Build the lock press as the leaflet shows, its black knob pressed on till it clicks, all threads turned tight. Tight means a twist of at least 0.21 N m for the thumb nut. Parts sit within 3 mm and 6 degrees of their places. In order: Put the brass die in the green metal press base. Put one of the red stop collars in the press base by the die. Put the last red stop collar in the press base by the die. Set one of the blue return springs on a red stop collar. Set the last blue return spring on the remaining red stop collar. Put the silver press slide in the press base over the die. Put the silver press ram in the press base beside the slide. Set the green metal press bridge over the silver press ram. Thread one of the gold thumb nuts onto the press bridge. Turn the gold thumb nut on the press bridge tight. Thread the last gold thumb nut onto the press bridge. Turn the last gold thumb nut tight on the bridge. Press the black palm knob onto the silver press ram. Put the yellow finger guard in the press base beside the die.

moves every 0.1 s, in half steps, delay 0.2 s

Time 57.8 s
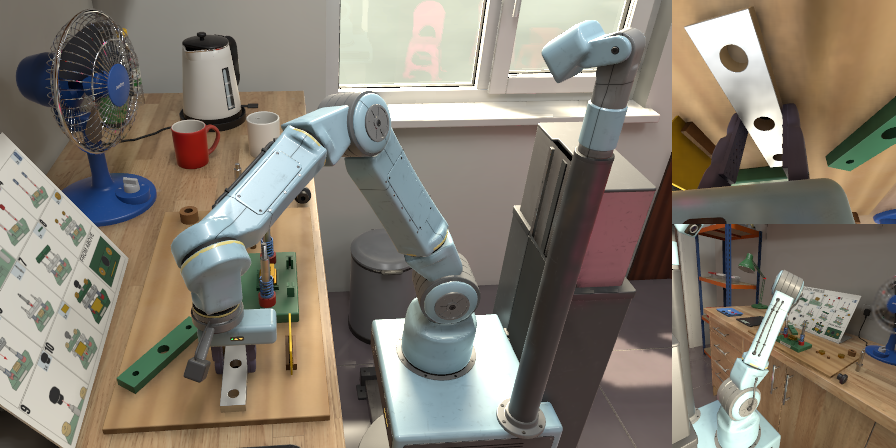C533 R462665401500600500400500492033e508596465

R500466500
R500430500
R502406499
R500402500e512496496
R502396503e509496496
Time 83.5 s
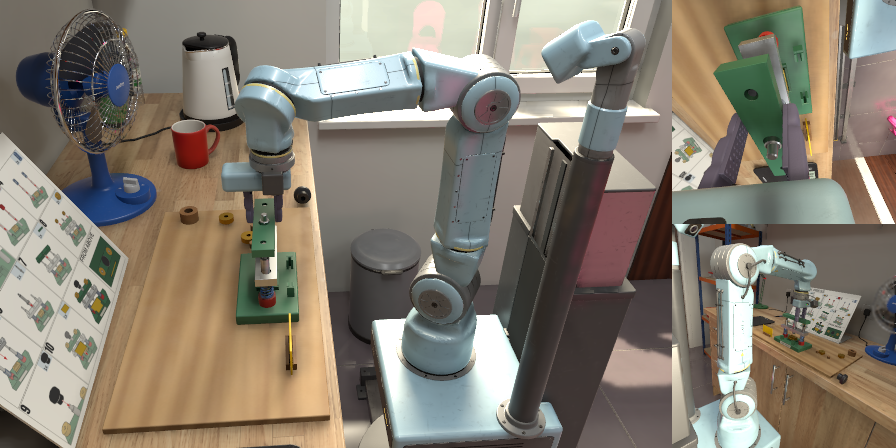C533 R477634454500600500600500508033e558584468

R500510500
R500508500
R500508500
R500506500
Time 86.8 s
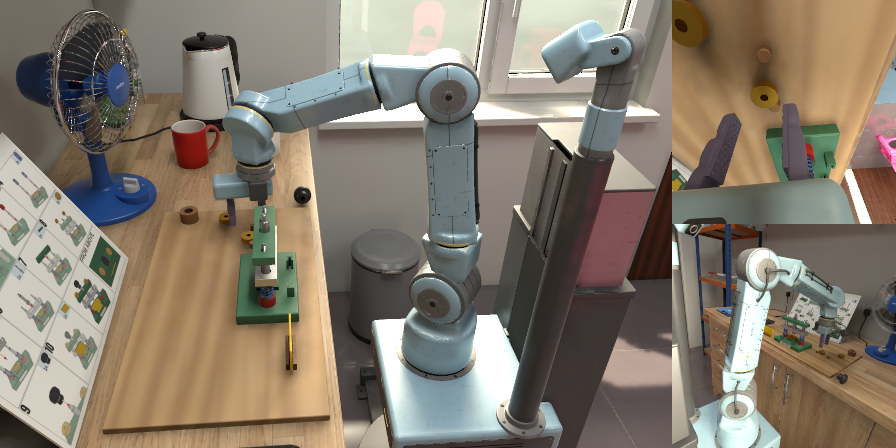C533 R466655485500600500598500518042e546584477

hold
hold
R497516500
R497532500
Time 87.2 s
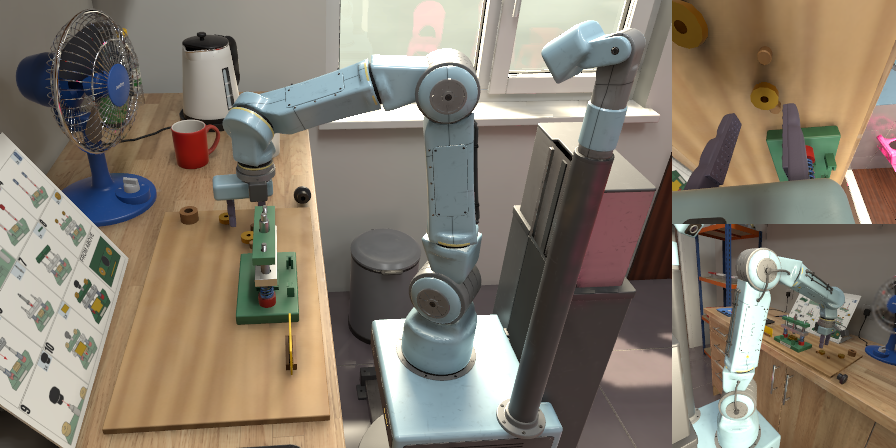C533 R466655485500600500598500518042e546584477

R496536498
R496530498
R494524499
R494516499
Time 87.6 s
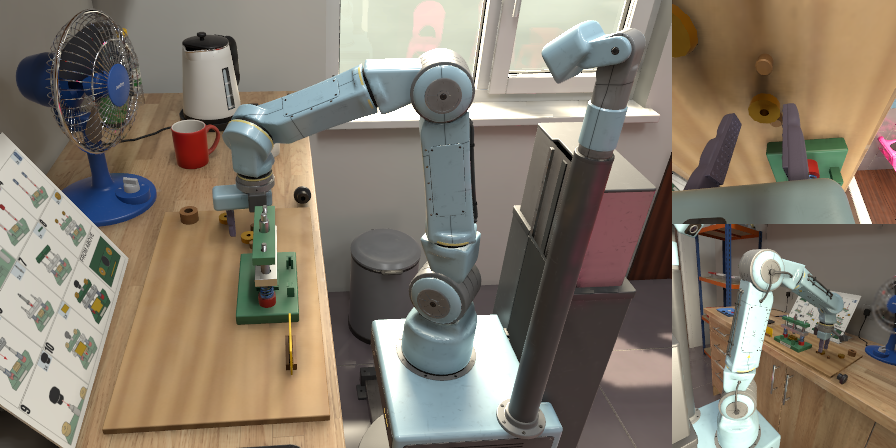C533 R466661484500600500598500518042e544585478

R497508500
hold
hold
R500500500500500500481
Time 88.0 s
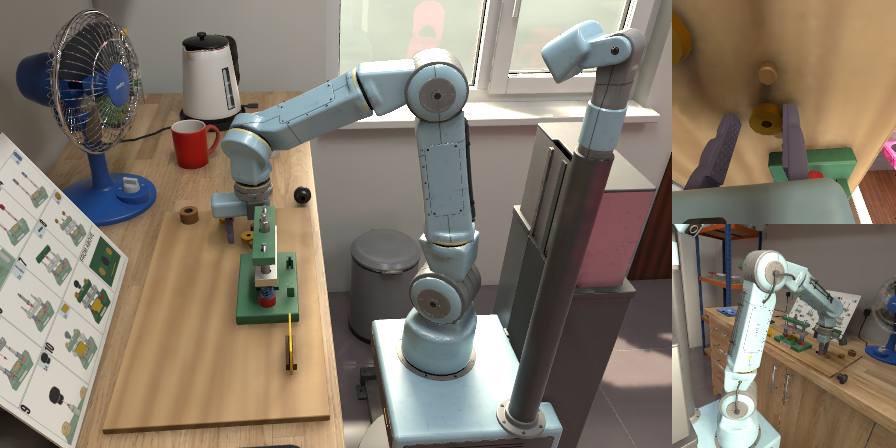C533 R465664484500600500598500518042e542585479

hold
hold
hold
hold
hold
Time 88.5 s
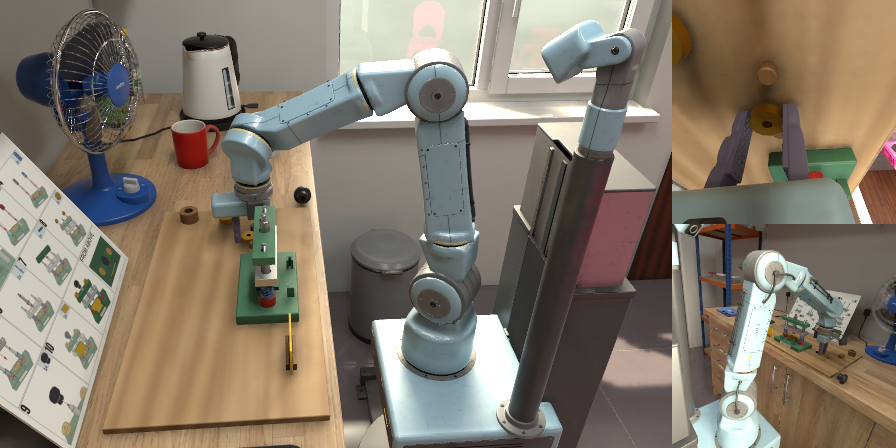C533 R465664484500600500598500518029e542585479

hold
R500500500500500500490
hold
hold
hold
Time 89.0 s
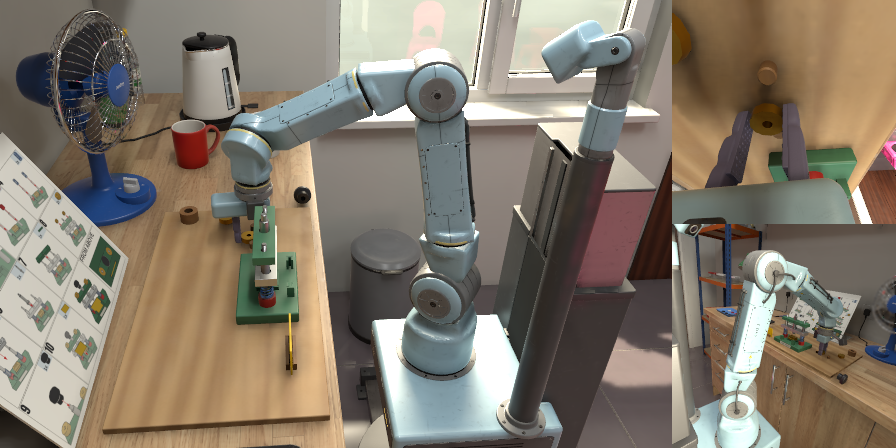C533 R465664484500600500598500518029e542585479

hold
R504462495500496500500
R504422489500494500500
R510400483500492500500
R510398480500492500500
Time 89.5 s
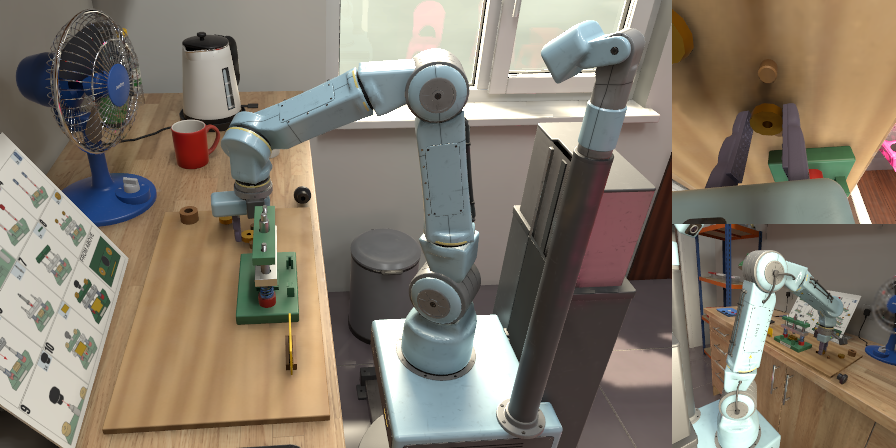C533 R465661484500600500598500519029e543585479

R516398468500490500500
R524406455500490500500
R532426436499490498500
R538450421499490498500
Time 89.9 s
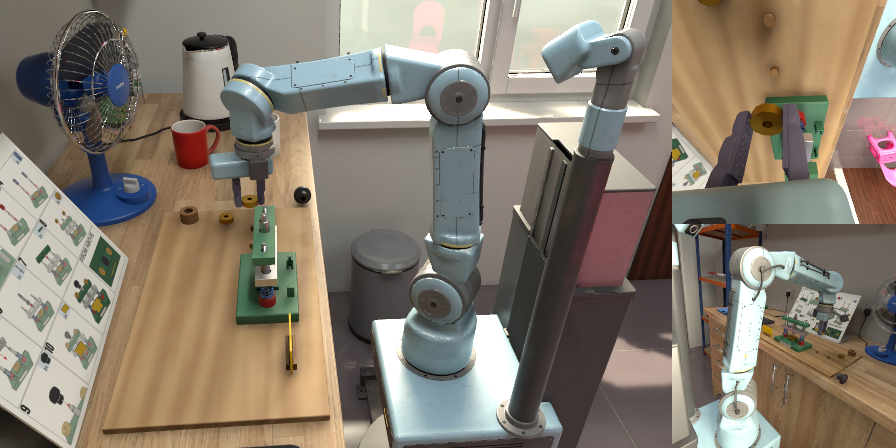C533 R468639479499600500597501526029e550584475

R534480429502492499500
R526500451502496499500e523500480
R512506473499498498500
R504504489
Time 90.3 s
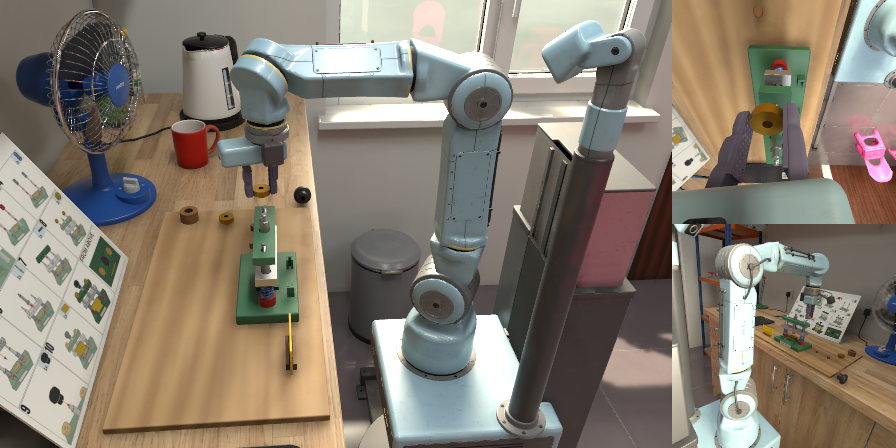C533 R475627464500600501595500532029e556584471

hold
hold
hold
hold
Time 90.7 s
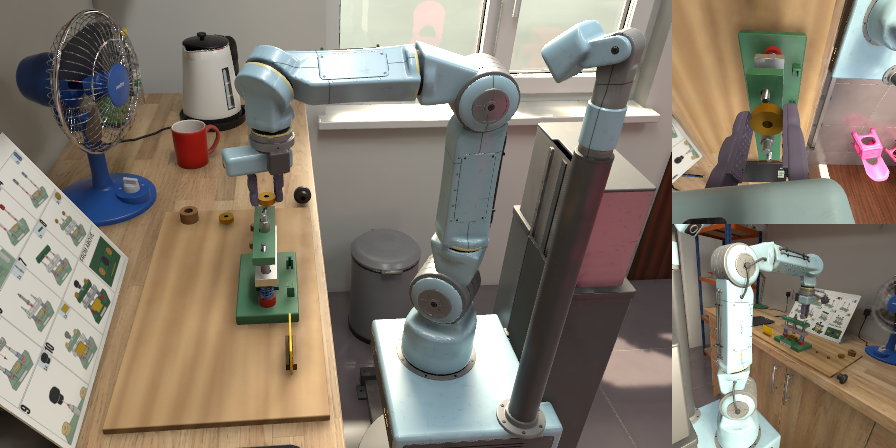C533 R477628460500600500594500533029e558584469

hold
R496500505
R494502509
R494504509
R496506505
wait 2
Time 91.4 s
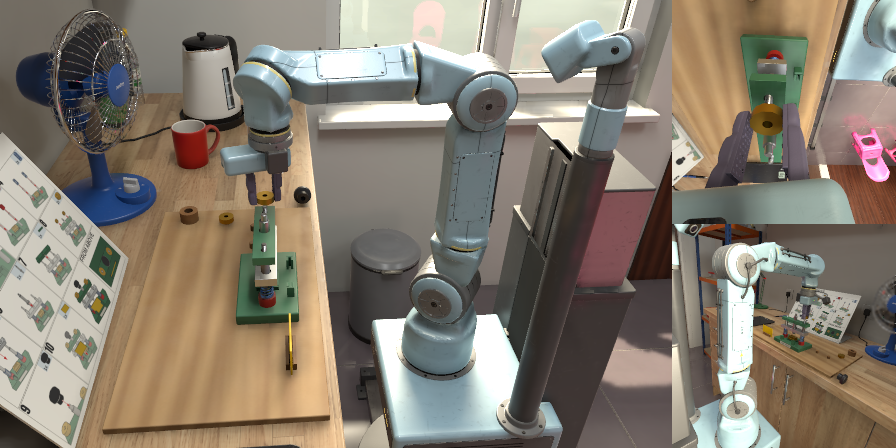C533 R476629462500600500594500533029e557584469

R500500500
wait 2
R500504500
R500508500
R500510500
R500510500
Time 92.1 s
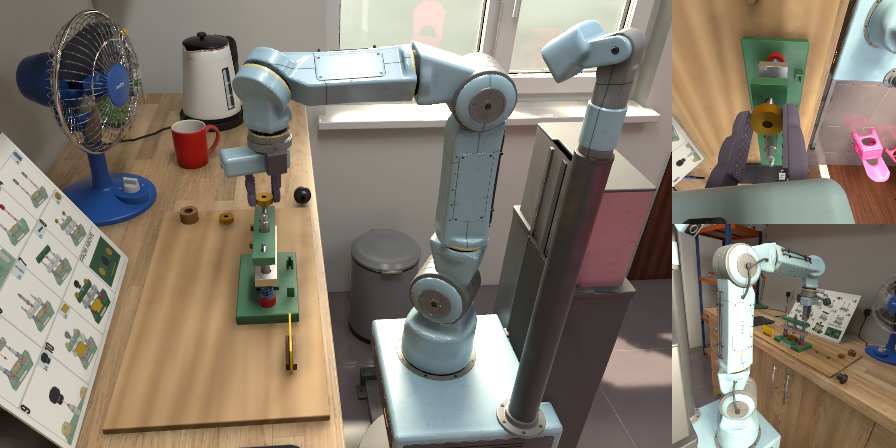C533 R476630462500600500594500533029e557584469

R500510500
R500508500
R500506500
R500500500
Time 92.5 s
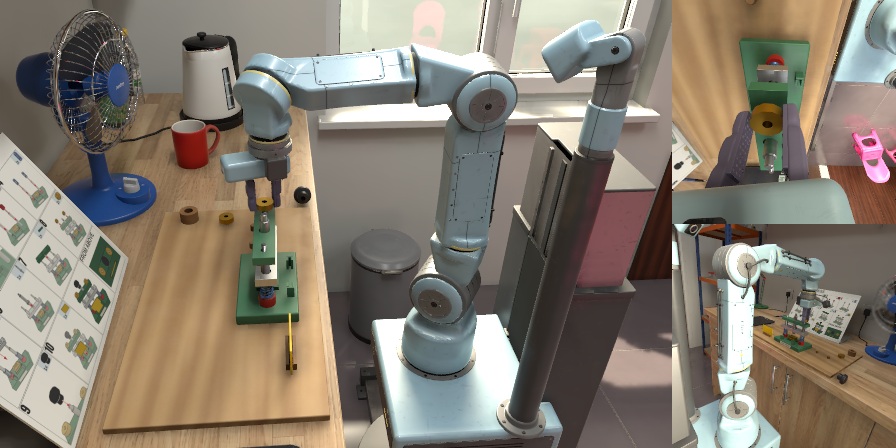C533 R476632462500600500594500533029e557584469

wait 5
R501500494500540500500
R500500490500580500500
R499502488500592500500
R497502490498594501500
R494502489500594500500
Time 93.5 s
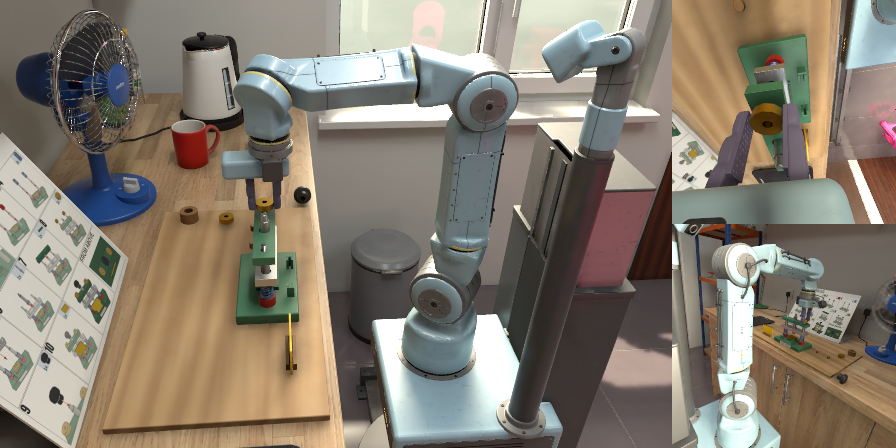C533 R476632461501600500600499504029e557584469

R493502490500596500500
R490504493501596502500
R489504496500594500500
R488504497500594500500
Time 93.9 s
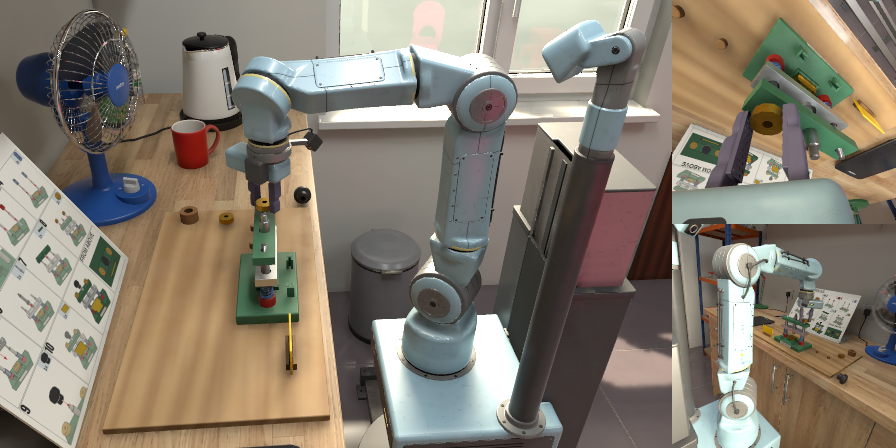C533 R475632459500600500578500437029e556584469

R487504500501594502500
R487504502500594500500
R488504504500594500500
R488504507500594500500
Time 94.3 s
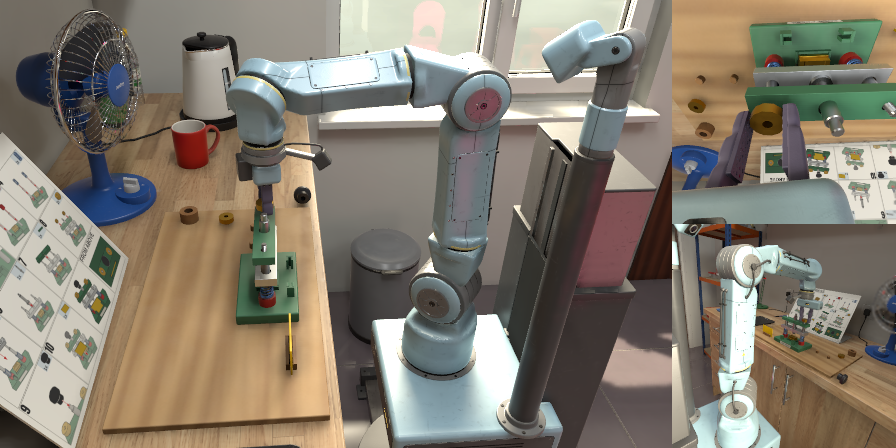C533 R473632457500600500517500401029e554584470

R489504508500596500500
R490504510500596500500
R492504513500598500500
R494504515500600500500
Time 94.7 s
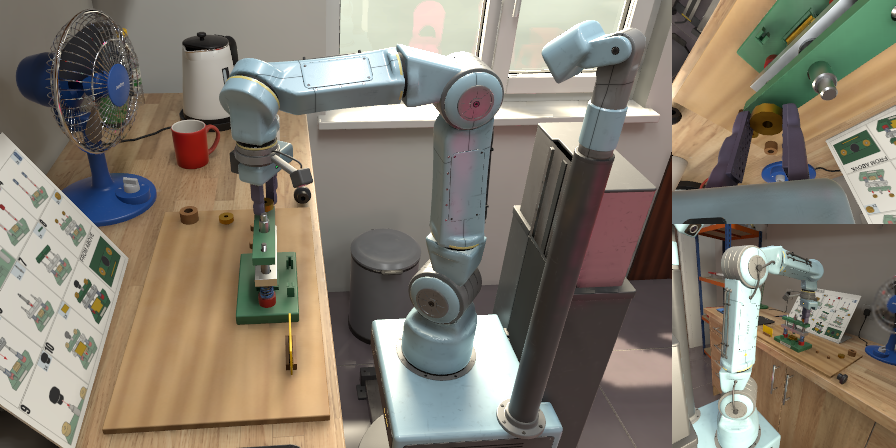C533 R471632457500600500448500415029e552584471

R496504515500600500500
R498504517500598500500
R502504516500600500500
R505504516500602500500
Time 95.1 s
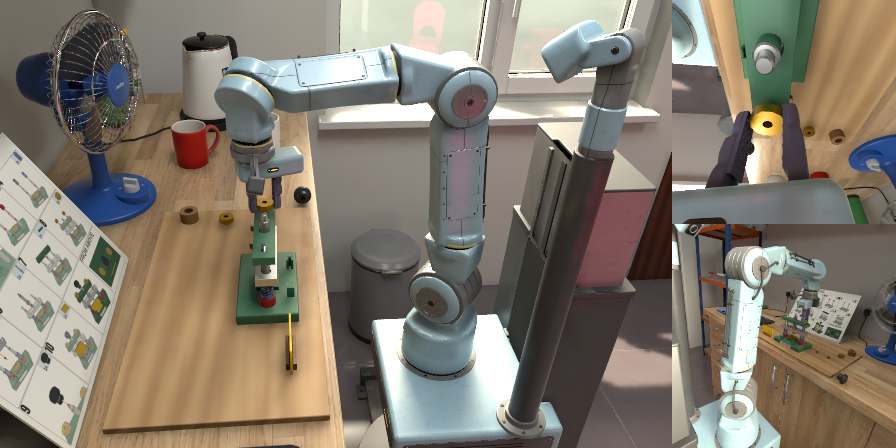C533 R469632459500600500404500473029e550584472

R506504515500604500500e512500486
R509504516500604500500e512500483
R512504513500614500500
R513504510500608500500
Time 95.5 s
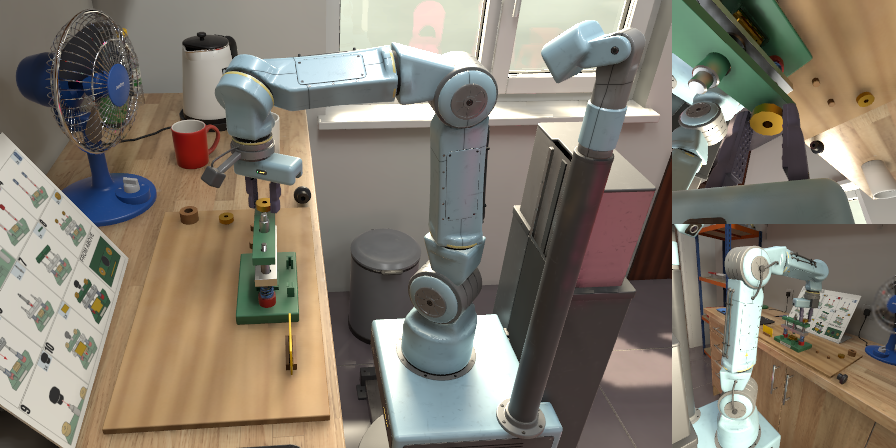C533 R469632462500600500410500544029e550584472

R515504506500604500500
R515504504500602500500
R514504502500590500500
R508504501500550500500
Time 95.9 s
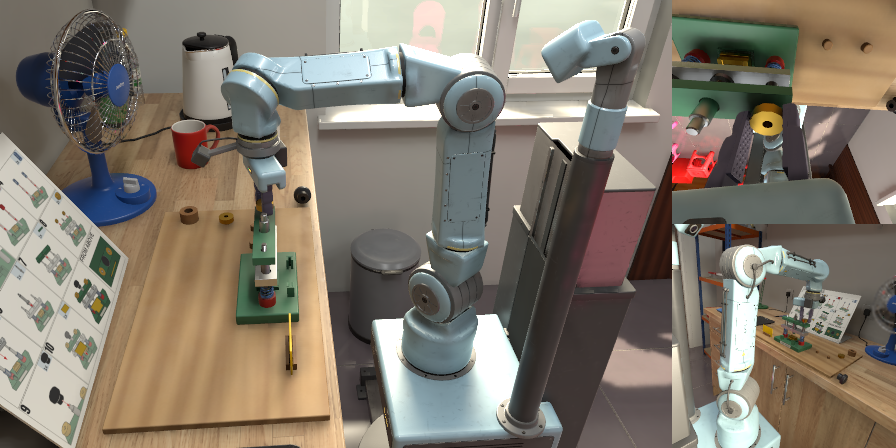C533 R471632464500600500473500596029e553584469

R504504499502516499500
hold
hold
R500500500500500500500
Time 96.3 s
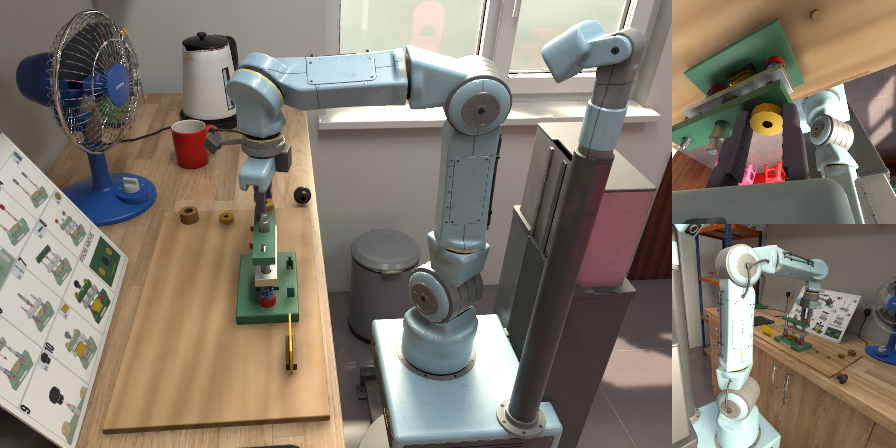C533 R473632464500600500515500599029e555584466

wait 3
R502502499500498500510
R501502502500490500508
R497502502500454500500
R490502503502416499500
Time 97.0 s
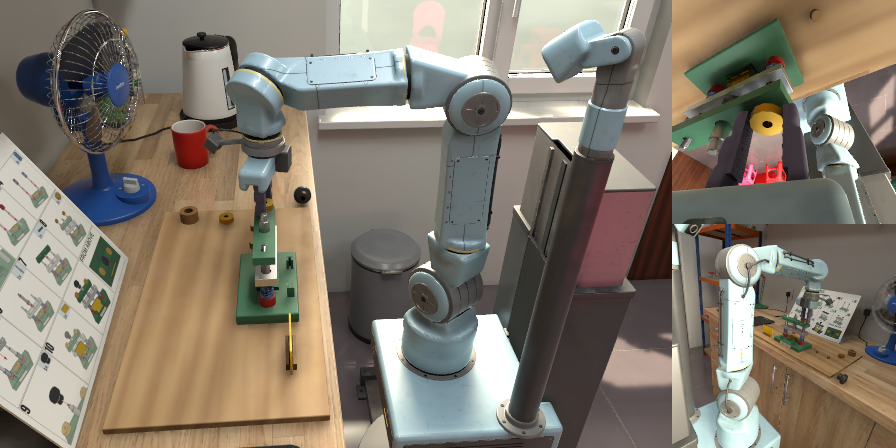C533 R473632464500600500515500599029e555584466

R486500501502398499500
R485500496500394500500
R487500492500396500500
R489500488500394500500
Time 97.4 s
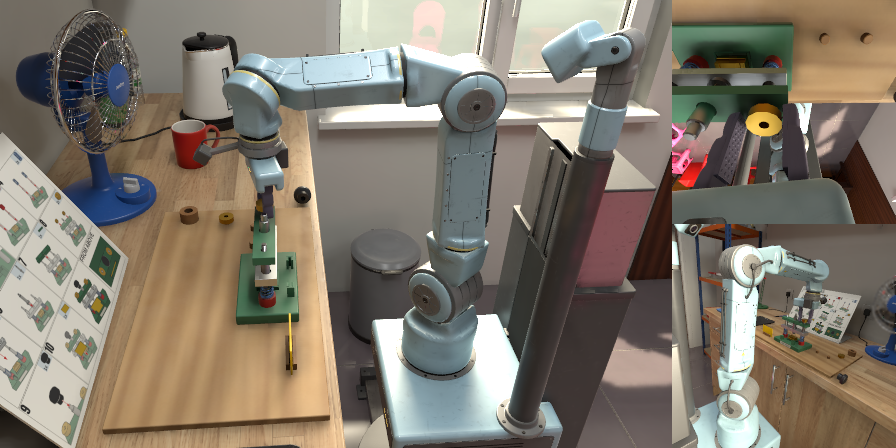C533 R471632465500600500462500592037e553584469

R493500488500394500500
R495500486502396499500
R498500484502396499500
R501500484500398500500
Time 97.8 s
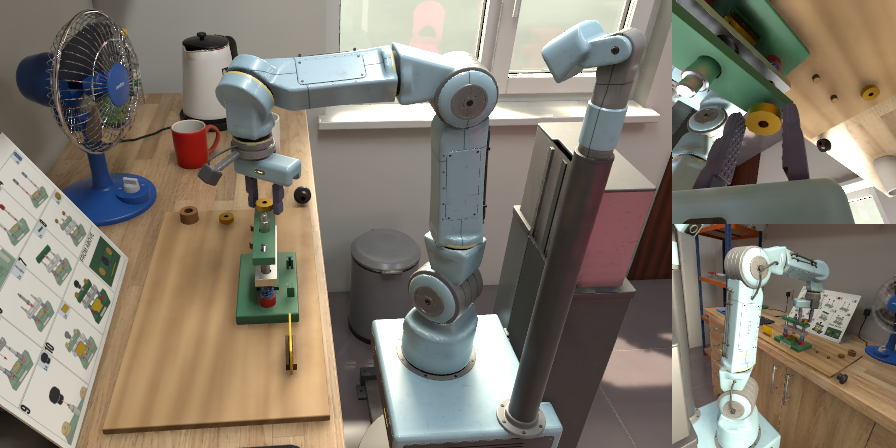C533 R469633463500600500407500537037e550584472

R505500486500400500500
R508500487502400499500
R509500488502400499500
R510500490500402500500
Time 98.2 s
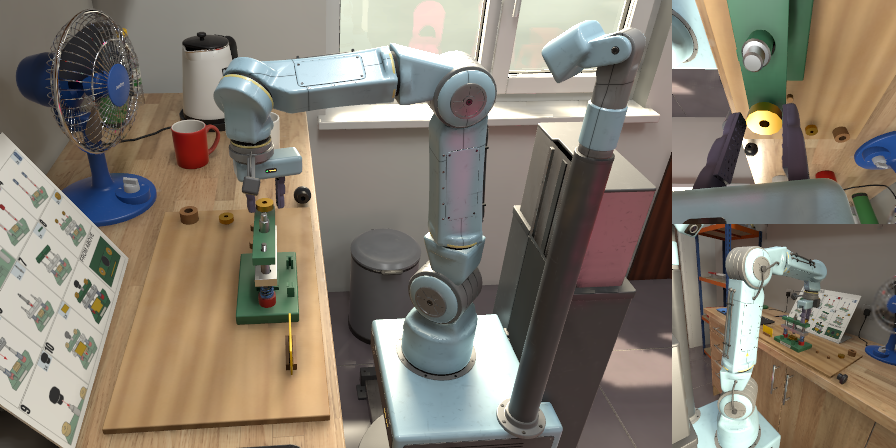C533 R469632459500600500408500460037e549584472

R511500492500404500500
R514500495500406500500
R515500496500408500500
R514500499500408500500e516500485
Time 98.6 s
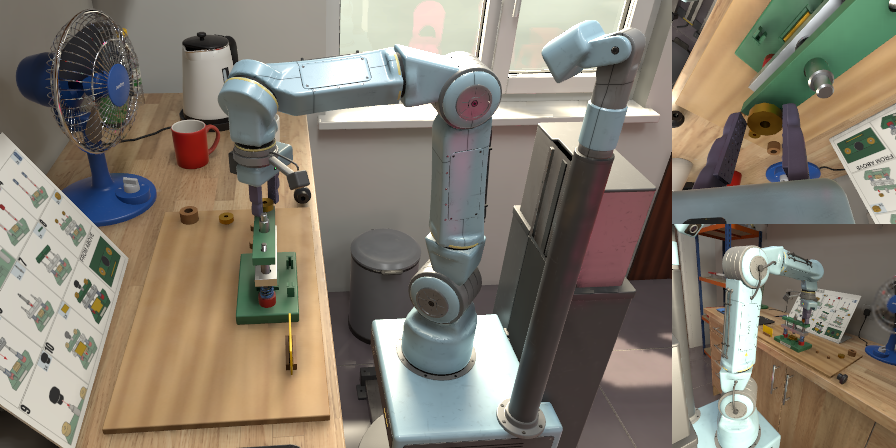C533 R471632457500600500460500408037e551584471

R514500502500408500500e516500485
R512500506500406500500e514500489
R510498507500408500500
R512498509503408500500
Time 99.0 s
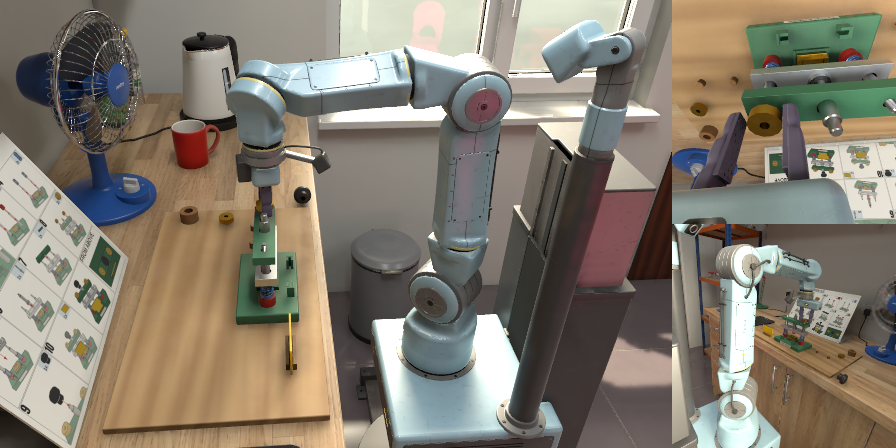C533 R474633457500600500529500404037e555584469

R510500510501408502500
R507500512500408500500
R505500514500408500500
R502500513500408500500
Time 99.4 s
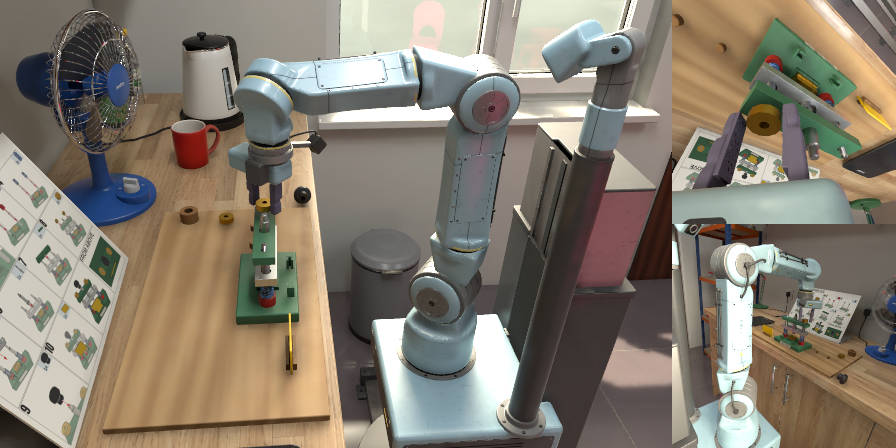C533 R476632459500600500584500446037e558584468

R500500513500408500500
R495500514502406499500
R493500510500404500500
R492500506500430500500
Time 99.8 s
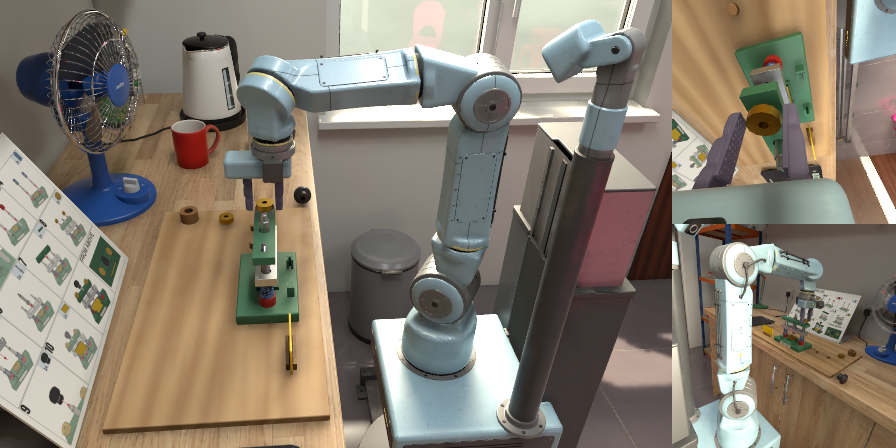C533 R477632462500600500599500513037e558584469

R495500504500470500500
hold
R500500500500500500500
R500500500500500500487
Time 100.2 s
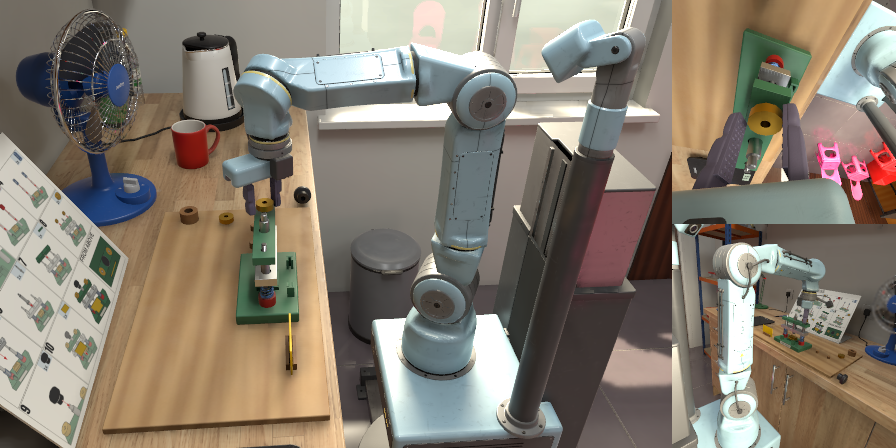C533 R476632463500600500580500560037e557584470

R502500496500524500500
R504500492500564500500
R506500491500588500500
R504500489500594500500e503502488
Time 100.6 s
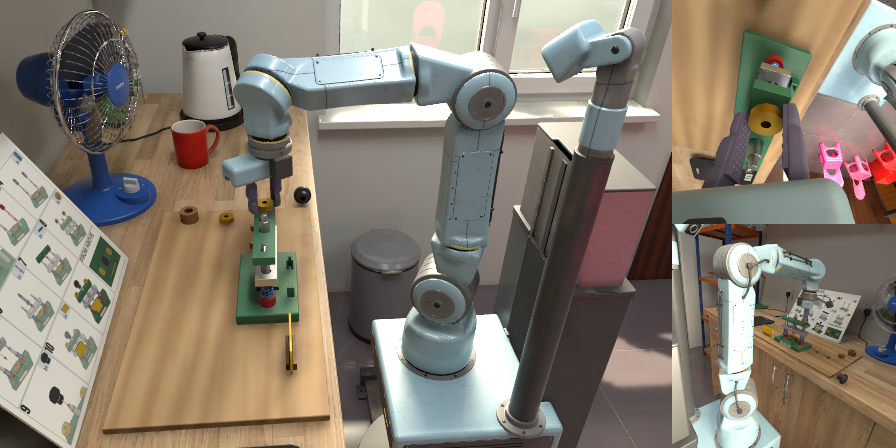C533 R476632463500600500584500554030e557584470

R502500489500596500500
R499500488500596500490
R497502490500594500500
R496502491500596500500
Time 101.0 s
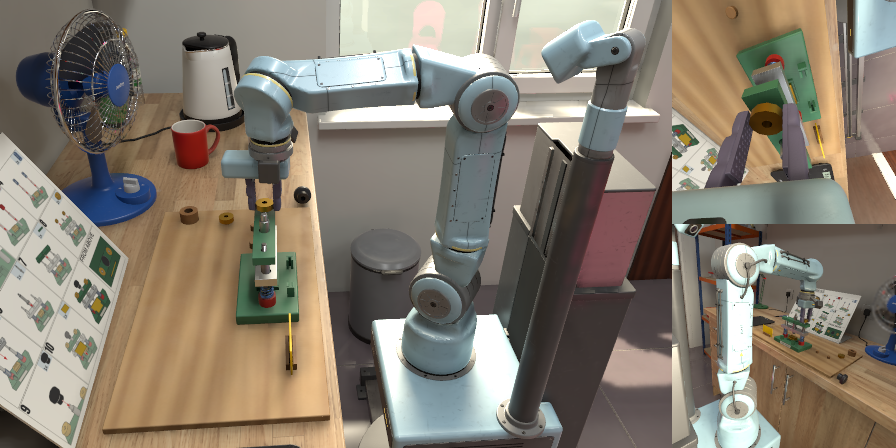C533 R476632460500600500599500487029e557584469

R492502493500596500500
R491502494500594500500
R489502496500594500500
R488502497500596500500
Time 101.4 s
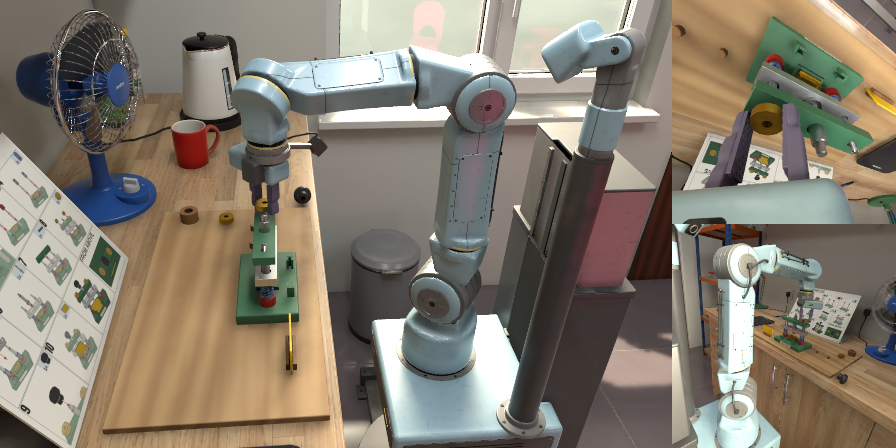C533 R475632458500600500566500425029e556584469

R487502500501596502500
R487502502501594502500
R488502504500594500500
R488502507500594500500
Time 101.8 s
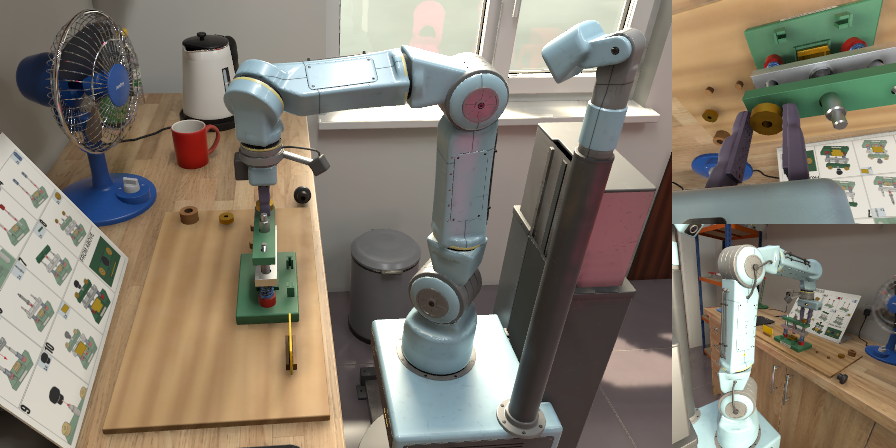C533 R473632457500600500499500400029e553584470

R490502510500594500500
R491502512500598500500
R492502513501598502500
R494502515500600500500
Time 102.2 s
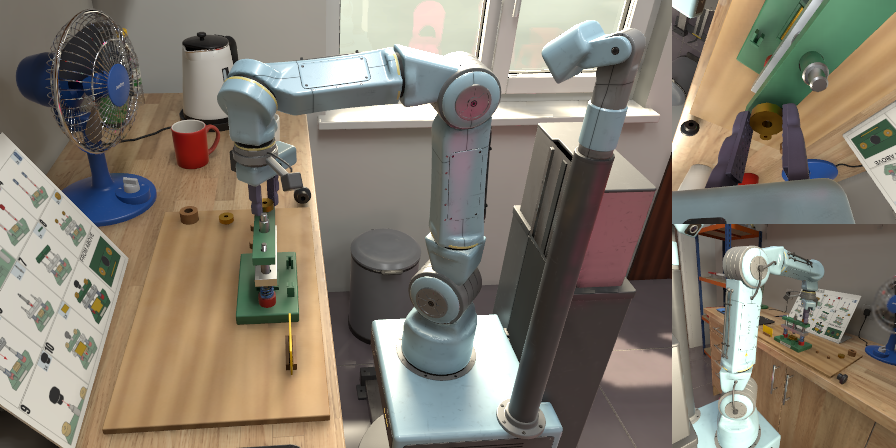C533 R470632458500600500434500425029e551584472

R496502515500600500500
R499500516501600502500
R502500516500602500500
R505500516500604500500
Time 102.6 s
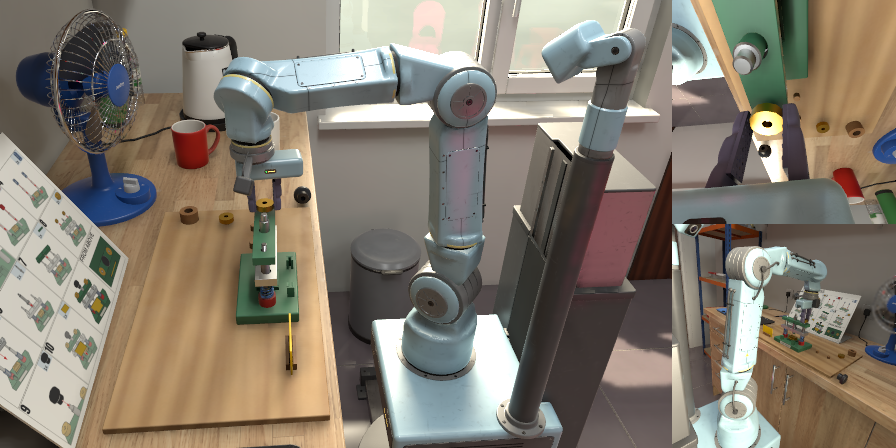C533 R469632460500600500400500492029e550584473

R506500515501604502500e514500485
R510500513501604502500
R512500513500610500500
R514500509500606500500
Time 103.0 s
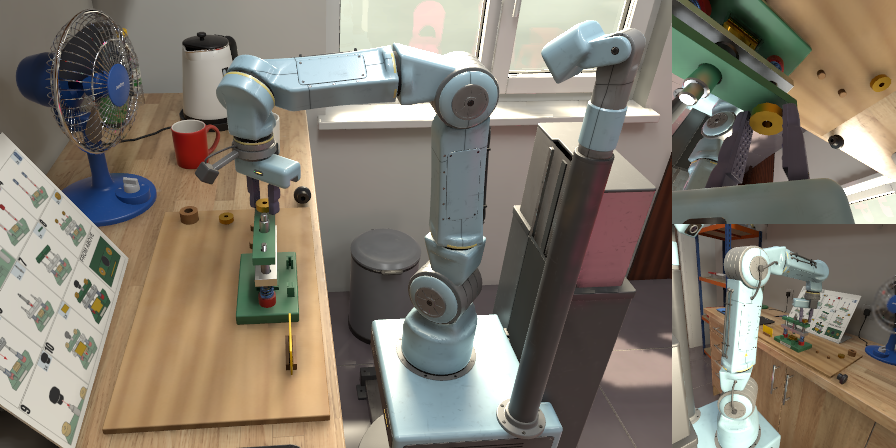C533 R469632463500600500417500556029e551584471

R515500506501602502500
R511500504500572500500
R505500504500530500500
hold
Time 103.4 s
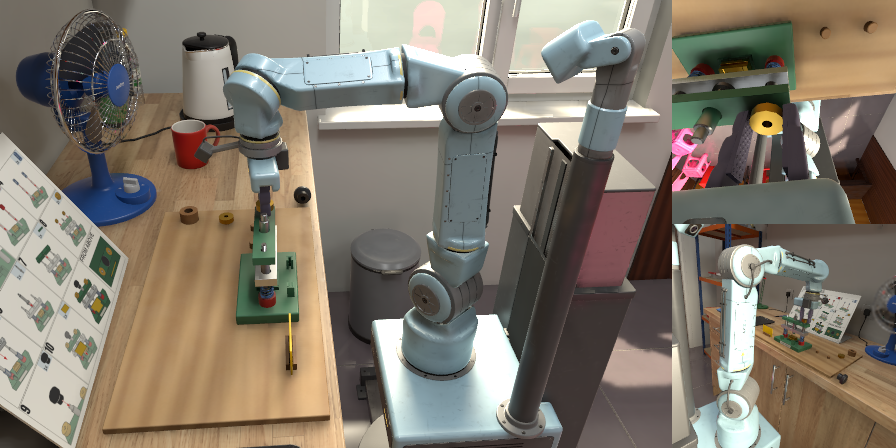C533 R472632464500600500492500600029e554584468

hold
R500500500500500500500
hold
hold
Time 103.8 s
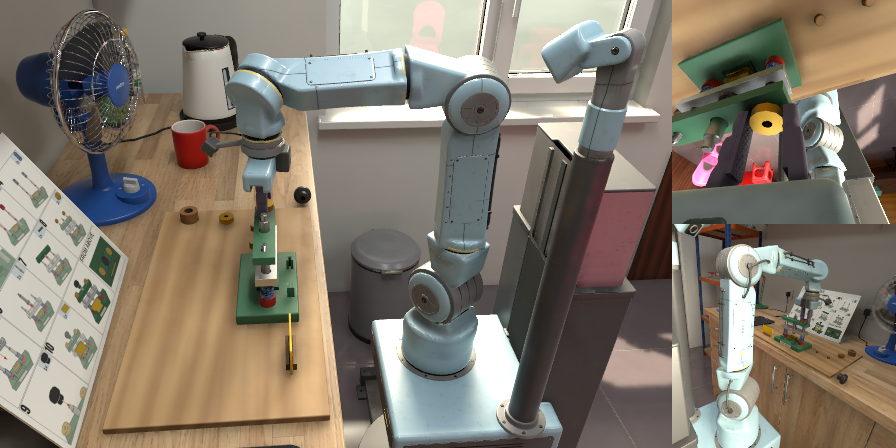C533 R473633464500600500505500600029e554584467

hold
R501500502500498500510
R501500504500490500508
R495500504500452500500
R488500501502414499500
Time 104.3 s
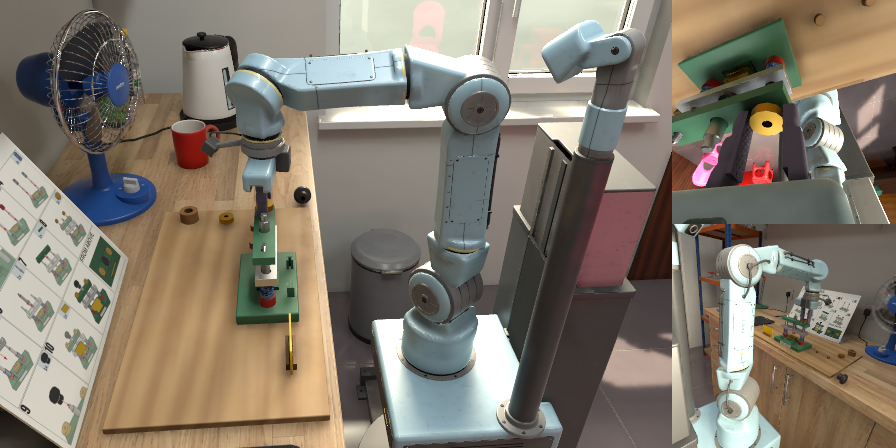C533 R473633464500600500505500600029e554584467

R486500498502400499500
R485500494500396500500
R488500491500396500500
R492500489500396500500
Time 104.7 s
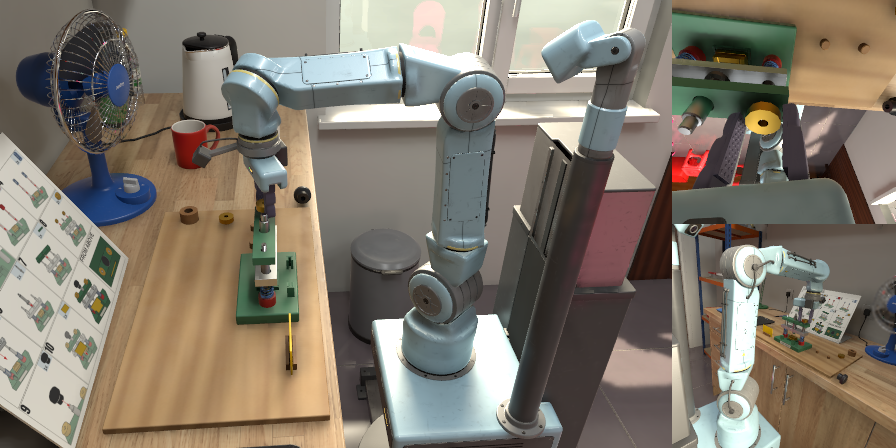C533 R471632465500600500453500588037e552584470

R494500485500396500500
R495500486500398500500
R499500486500396500500
R504500485502398499500
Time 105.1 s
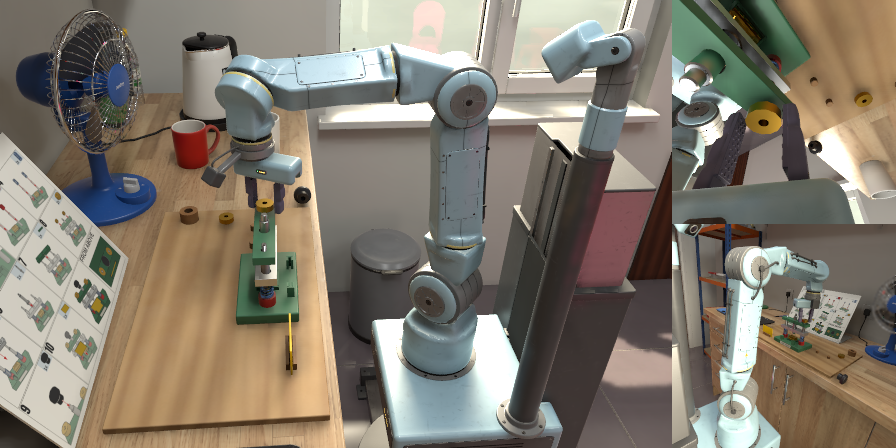C533 R469632462500600500404500528037e550584472

R505500484502398499500
R508500487500400500500
R510502490500402500500
R511500492500404500500
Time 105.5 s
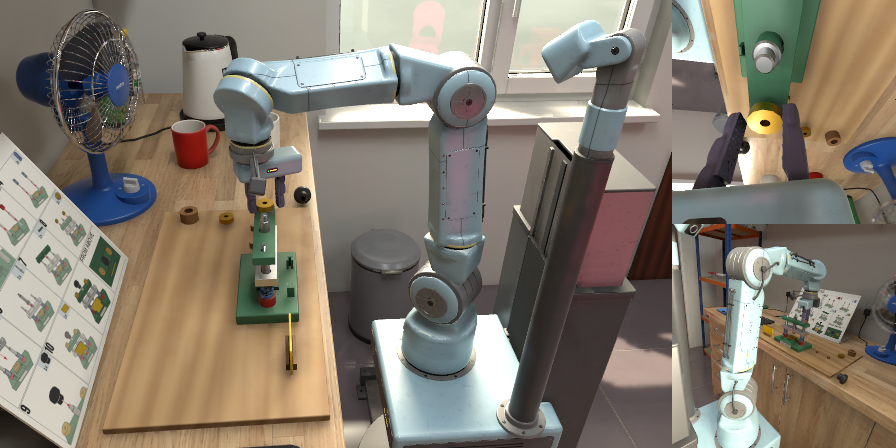C533 R469632459500600500412500452037e549584472

R512500493500406500500
R514500495500406500500
R514500499500406500500
R514500502500408500500e516500485
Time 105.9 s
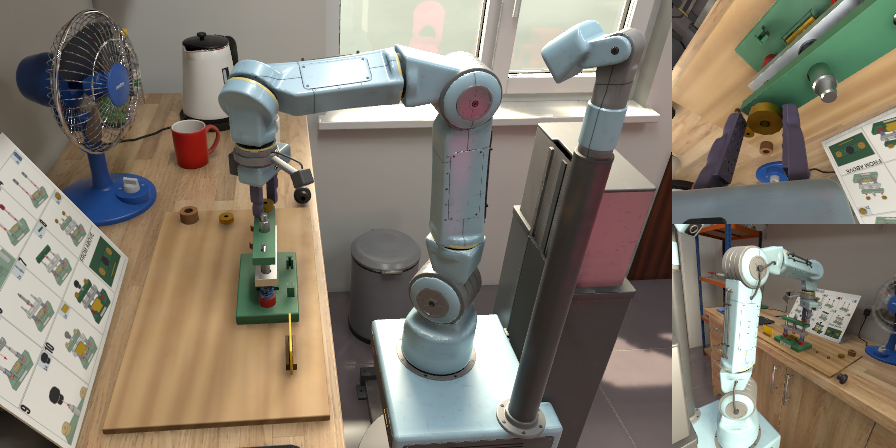C533 R471633457500600500468500405037e552584471

R514500502501408502500
R511500504501410502500
R510500507502408499500
R510500510502408499500
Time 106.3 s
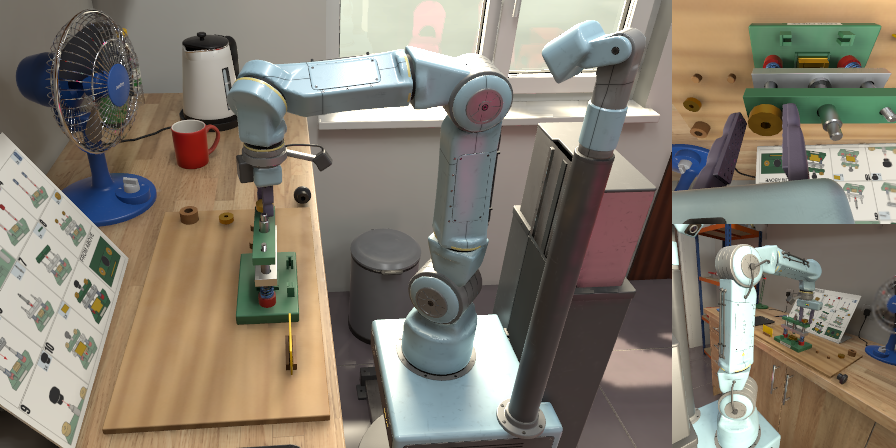C533 R474633457500600500537500407037e555584469

R508500511500408500500
R507498512500406500500
R504500515500406500500
R502500516500406500500
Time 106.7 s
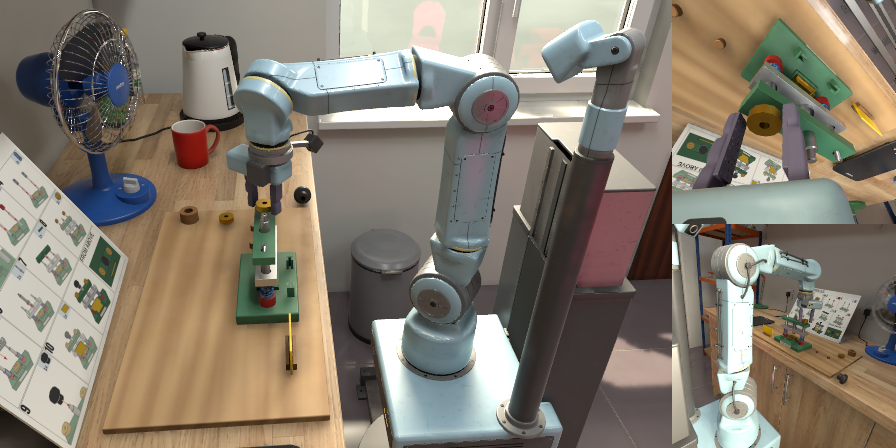C533 R476633459500600500588500453037e558584469

R498500514500406500500
R493500510500402500500
R492500509500414500500
R496500505500452500500
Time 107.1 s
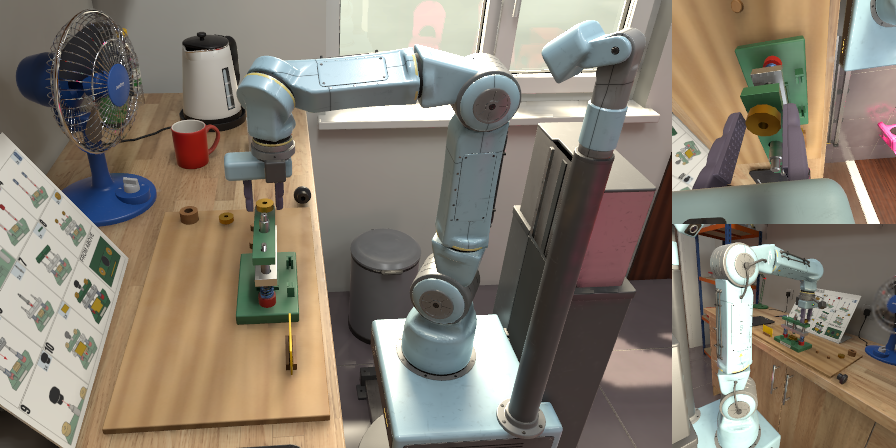C533 R477633462500600500597500523037e558584470

R498500501
hold
hold
R502500496500540500487
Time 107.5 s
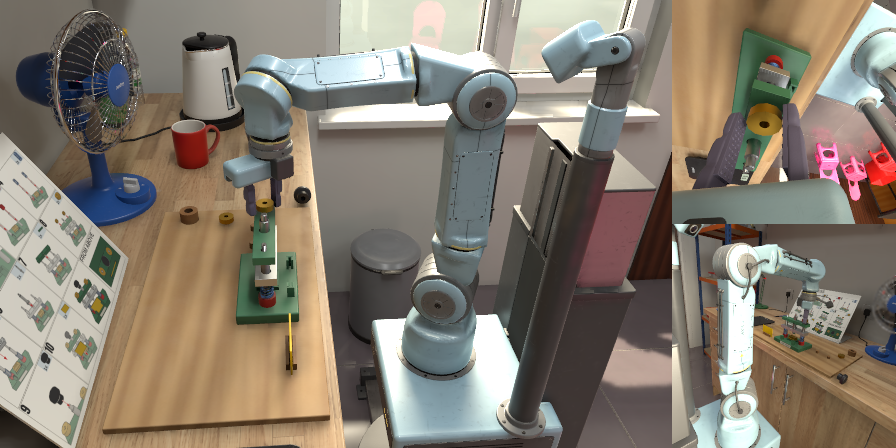C533 R476633463500600500580500560037e557584471

R504500492500580500500
R504500489500594500500e503502488
R502500486500596500500
R499502488500594500500
